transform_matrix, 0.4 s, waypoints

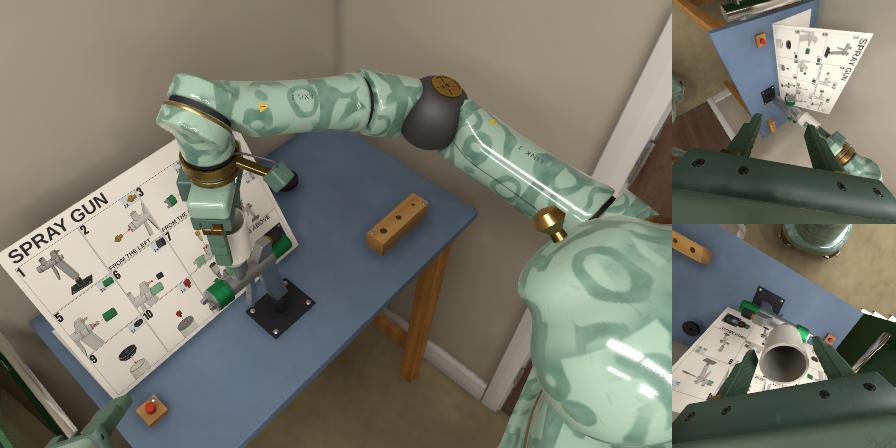R 575 -84 286, 0 -1 -100, -47 88 -1, 76. L 476 195 325, 39 -66 -64, 59 -35 73, 60. Base. Camera 201 260 905, 32 -54 -78, -86 -51 0
right matrix: -0.882 -0.470 0.003 0.575 -0.470 0.882 -0.008 -0.084 0.001 -0.009 -1.000 0.286; gripper: 0.076
left matrix: 0.704 0.591 0.393 0.476 0.664 -0.353 -0.659 0.195 -0.250 0.725 -0.641 0.325; gripper: 0.060
base: 0.000 0.000 0.000

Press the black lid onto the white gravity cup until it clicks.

right matrix: -0.878 -0.478 -0.006 0.575 -0.478 0.878 -0.013 -0.091 0.011 -0.009 -1.000 0.344
left matrix: 0.704 0.591 0.394 0.475 0.664 -0.353 -0.659 0.195 -0.250 0.726 -0.641 0.325
